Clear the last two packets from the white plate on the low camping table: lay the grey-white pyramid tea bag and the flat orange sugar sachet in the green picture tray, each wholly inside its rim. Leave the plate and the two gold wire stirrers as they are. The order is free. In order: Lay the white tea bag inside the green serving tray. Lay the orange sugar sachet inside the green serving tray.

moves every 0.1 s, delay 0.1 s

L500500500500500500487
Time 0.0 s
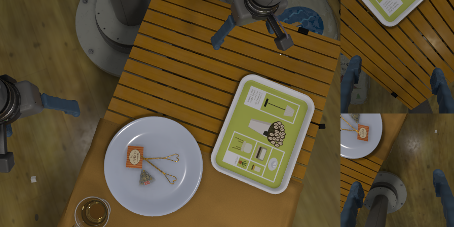C580 R435664276500600500404500471124e370605328 L543688331500600500404500471124e590615400

L491507489498502500500
L477517472494506500473
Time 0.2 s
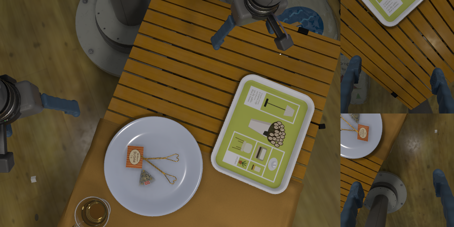C580 R435664276500600500404500471124e370605328 L543688331500600500404500471124e590615399

L464526456491509500500
L456530447488511499460
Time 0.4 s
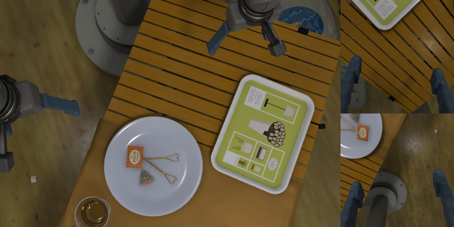C580 R435664276500600500404500471124e370605328 L538692324500600496403499475124e585620396

L454531444487512499500
L453532443487513499460
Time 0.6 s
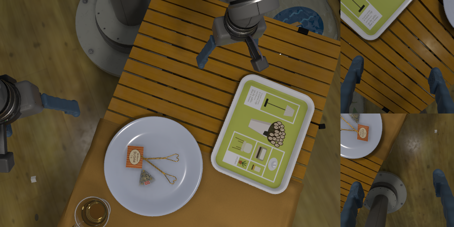C580 R435664276500600500404500471124e370605328 L531697316500599490402498482092e578625391

L453532443487513499478
L452532442486513499480
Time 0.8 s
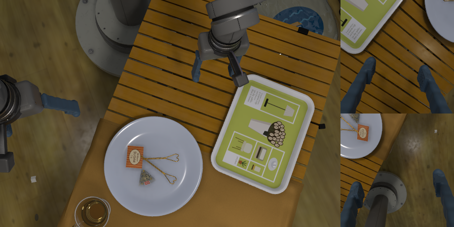C580 R435664276500600500404500471124e370605328 L523703306499599483401497489070e570629386

L452532442486512499500
L452531442486512499486
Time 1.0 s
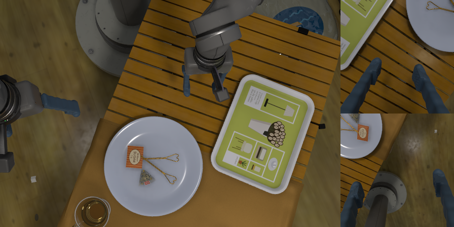C580 R435664276500600500404500471124e370605328 L516708297498597477400497496057e562632381

L452531442486512499500
L452531443486513499486
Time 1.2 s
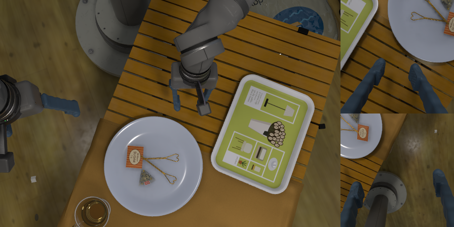C580 R435664276500600500404500471124e370605328 L508713288497595470400497502043e554634376

L452532443486513499500
L453531443486513500500
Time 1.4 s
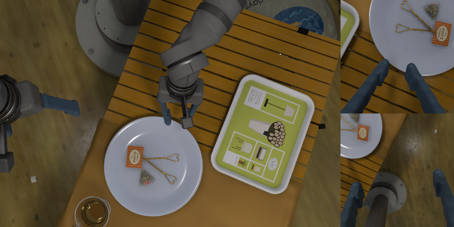C580 R435664276500600500404500471124e370605328 L500719279495593464400498510030e546634371

L462524454488510500500
L477514471
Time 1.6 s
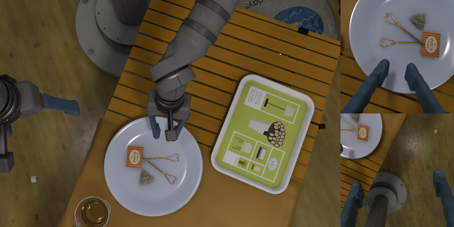C580 R435664276500600500404500471124e370605328 L493723270492591459401499516030e537633365

hold
L497502495
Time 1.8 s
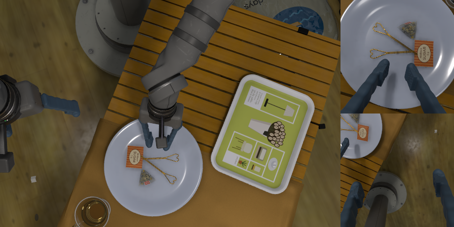C580 R435664276500600500404500471124e370605328 L491725267492590456402500518030e533632363

L498501499499501500500
hold
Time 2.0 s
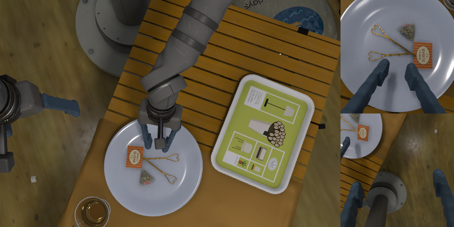C580 R435664276500600500404500471124e370605328 L491725267491589456402500519030e533632363

L500500500
hold
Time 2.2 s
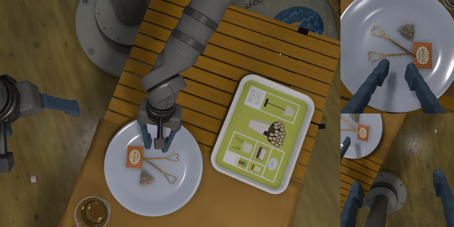C580 R435664276500600500404500471124e370605328 L491725267491589456402500519030e533632363

L500507498501500500500
L499518496502500500500
L499524495503500499500
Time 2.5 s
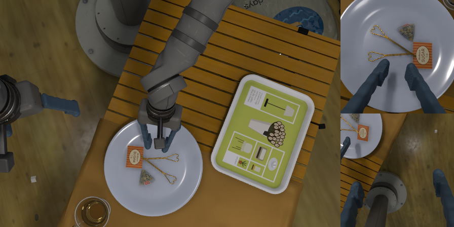C580 R435664276500600500404500471124e370605328 L491726267491589456402500519030e531632362

L499525496
L500520497
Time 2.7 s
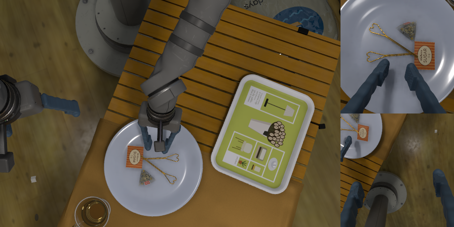C580 R435664276500600500404500471124e370605328 L490730266492590458402500519030e526630359

L500516498
L500509499
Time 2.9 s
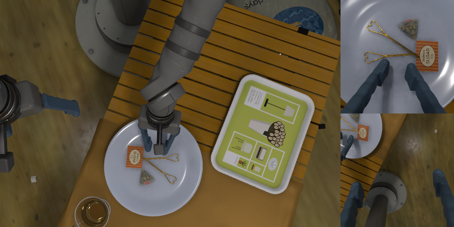C580 R435664276500600500404500471124e370605328 L490734266492590458402500519030e522629358

L500505502
L500503505
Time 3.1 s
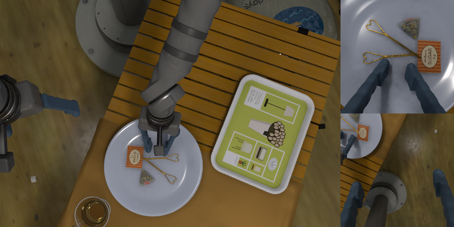C580 R435664276500600500404500471124e370605328 L490735265492590458402500519030e521629357

L500502510501500500500
L500501514
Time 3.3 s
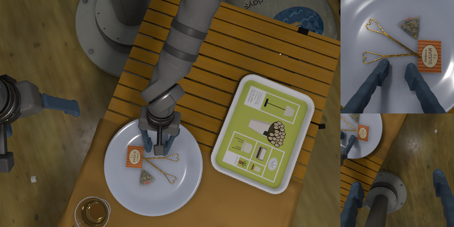C580 R435664276500600500404500471124e370605328 L490735266492590458402500519030e522630358

L501501518
L500501519
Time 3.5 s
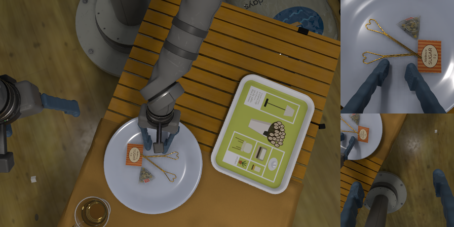C580 R435664276500600500404500471124e370605328 L490735268492591459402500519030e525631360

L500502520e520509515
L500501518
